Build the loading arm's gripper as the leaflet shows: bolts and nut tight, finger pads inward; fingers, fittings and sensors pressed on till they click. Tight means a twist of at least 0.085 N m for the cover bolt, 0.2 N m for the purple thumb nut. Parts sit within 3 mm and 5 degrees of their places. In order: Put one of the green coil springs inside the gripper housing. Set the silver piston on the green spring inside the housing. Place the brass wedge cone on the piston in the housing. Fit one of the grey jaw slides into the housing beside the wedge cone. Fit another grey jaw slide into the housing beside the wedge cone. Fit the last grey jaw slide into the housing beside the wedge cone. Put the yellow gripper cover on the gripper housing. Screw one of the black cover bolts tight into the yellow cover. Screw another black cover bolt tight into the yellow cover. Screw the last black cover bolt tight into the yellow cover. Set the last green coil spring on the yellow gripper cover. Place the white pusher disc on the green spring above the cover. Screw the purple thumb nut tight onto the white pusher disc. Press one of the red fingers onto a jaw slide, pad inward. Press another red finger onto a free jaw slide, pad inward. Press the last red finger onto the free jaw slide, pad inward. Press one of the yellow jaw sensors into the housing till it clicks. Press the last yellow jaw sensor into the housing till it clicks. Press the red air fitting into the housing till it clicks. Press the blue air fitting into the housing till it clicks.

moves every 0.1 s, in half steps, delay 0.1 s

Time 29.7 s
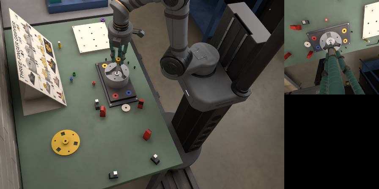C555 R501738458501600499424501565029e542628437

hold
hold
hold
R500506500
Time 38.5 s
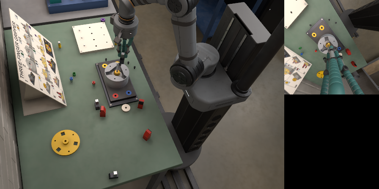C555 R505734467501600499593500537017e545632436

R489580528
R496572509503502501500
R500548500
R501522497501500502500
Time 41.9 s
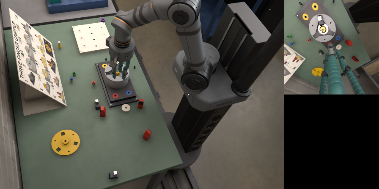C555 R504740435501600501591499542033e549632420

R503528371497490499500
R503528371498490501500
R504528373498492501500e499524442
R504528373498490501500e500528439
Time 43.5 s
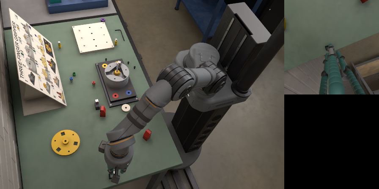C555 R506766339500600501578499563033e543659369

hold
hold
hold
hold
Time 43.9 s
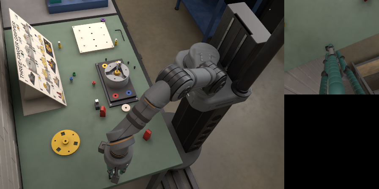C555 R506767339500600500578500563033e543659370

hold
R497512502500498500500
R494526501500496500500
R496534500
R497532499
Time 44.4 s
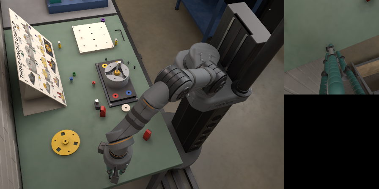C555 R505770340500600500577500564033e541661369

R500520500
R500508500500500500476
hold
hold
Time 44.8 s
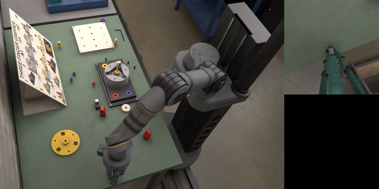C555 R505774339500600500577500564032e540663368

hold
hold
hold
hold
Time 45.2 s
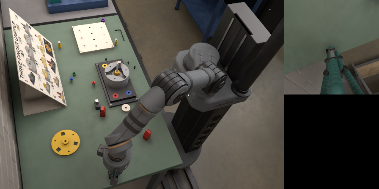C555 R505774339500600500577500564018e540663368

hold
R500496500
R501482502
R500462504
R501438525500506500500
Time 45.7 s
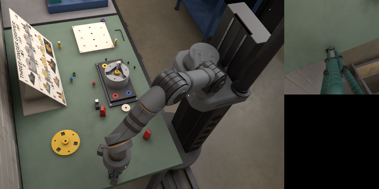C555 R505773340500600500577500564017e541662368

R502426553500512500500
R501440586500518500500
R503462616501524497500e518454568
R505478626501528497500
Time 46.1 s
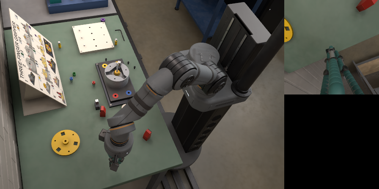C555 R506759353499600499583501556017e546648381

R507482630502530499500
R505484631504528500500
R505484631503528498500
R505484631503530498500
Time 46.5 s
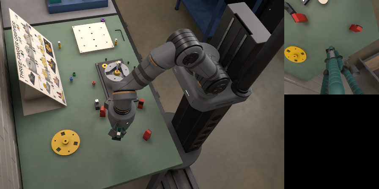C555 R507755381499600499593501537017e549640397

R505484631502530499500
R503484632502528499500
R503484632502528499500
R503484632503528498500
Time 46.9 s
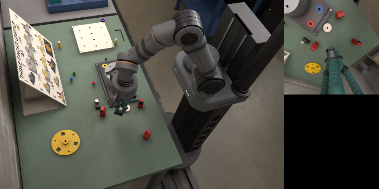C555 R508752405499600499598501519017e550636407

R505484631502528499500
R505484631502530499500
R504484629502530499500
R503488613502524499500
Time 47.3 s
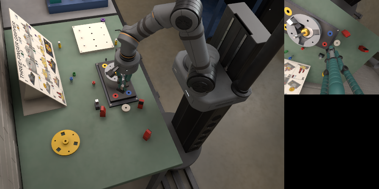C555 R510748433499600499600501498017e550633420

R503494592502518499500
R502506557502512499500
R501518525502506499500
R500516507
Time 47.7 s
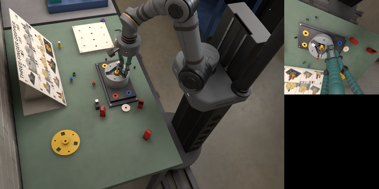C555 R511747452500600499599500483017e547634430

R500506500
hold
hold
hold
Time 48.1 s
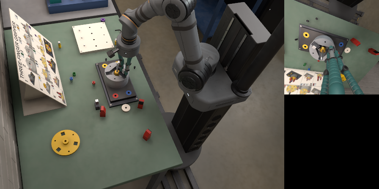C555 R511749453500600500598500483017e546635431

R499506498e502506499
R499514498e498510501
R502520499
R500522500
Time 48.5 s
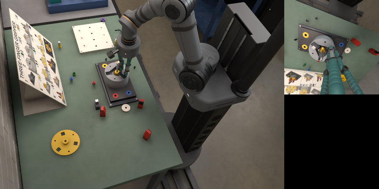C555 R511752453500600500598500483017e545636431

R500524500
R500522500
R502514499
hold
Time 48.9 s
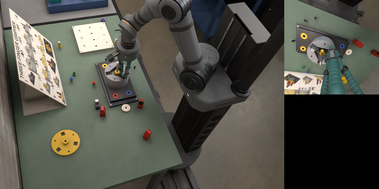C555 R511757453501600500598499483017e543638433

hold
hold
R500502500
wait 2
R500504500502498499515
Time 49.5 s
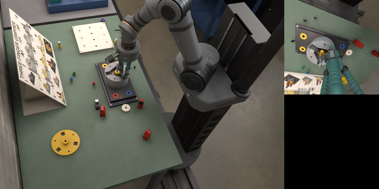C555 R511757453500600500598500483017e543638433

R500504500500498500508
R500504500500500500500
hold
R500490500
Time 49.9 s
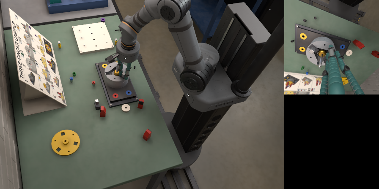C555 R511757453500600500599500483025e543639433

R500476500
R496458498500498500500
R490442492500492500500
R476452477500480500508
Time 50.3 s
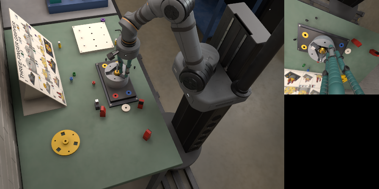C555 R510751453500600500599500484025e545636431

R458484458500462500500
R437512440499444498500
R422528426499432498500
R415536418498424501500
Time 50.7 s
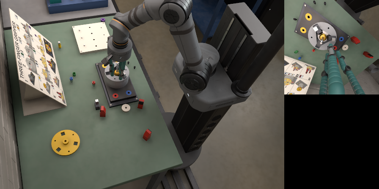C555 R497749441501600501597499523033e539638425

R415538418499424503500
R426544428499432503500
R443558446497448502500
R465560465497468502500e459546487
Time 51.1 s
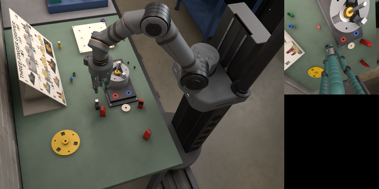C555 R482759426501600501575499567033e525647419

R483550484498486504500
R497530495
R501514502499500503500
hold
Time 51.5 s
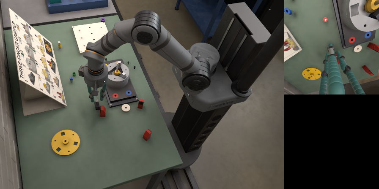C555 R480766424500600500570500571033e521652418

hold
hold
hold
R498514501
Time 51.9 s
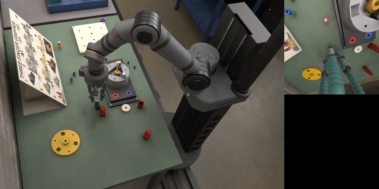C555 R480766424500600500570500571033e521652418

R497528502
R496534500500498500500
R497530499
R500520500
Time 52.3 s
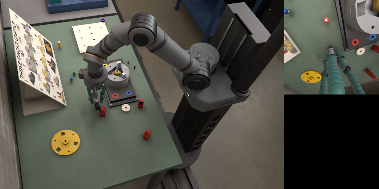C555 R479772424500600500570500572033e519655419

R503508501500500500476
hold
R500500500
hold
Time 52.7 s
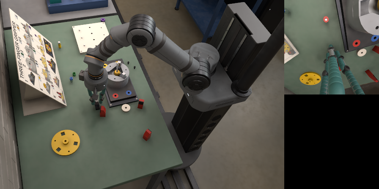C555 R479774424500600500570500572023e518656419

hold
hold
R500496500
R500480500
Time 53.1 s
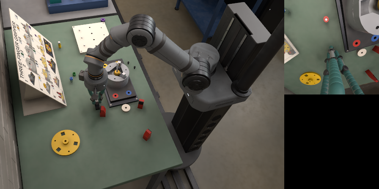C555 R479774424500600500569500572017e518656419

R502460503500496500500
R505432516500476500500
R509412530500454500500
R514420550500426500500
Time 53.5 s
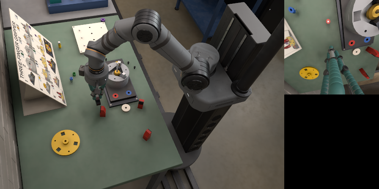C555 R480763426499600500560500580017e521651419

R520442563501406497500
R523454568501396497500
R521456569502394499500
R523456568502394499500
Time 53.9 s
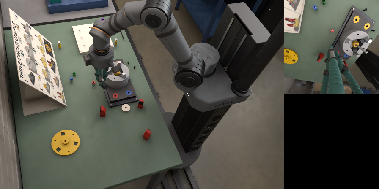C555 R484750439499600500495500600017e528641426

R522460566501398497500
R517480555501414497500
R513504544499434498500e500502523
R508524525500462500500
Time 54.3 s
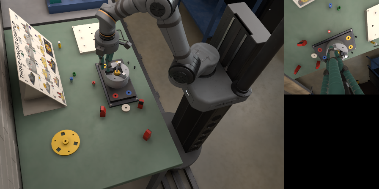C555 R488744452500600500432500573017e532635433

R505532509502484499500
R500522500
R499510498
R500500500
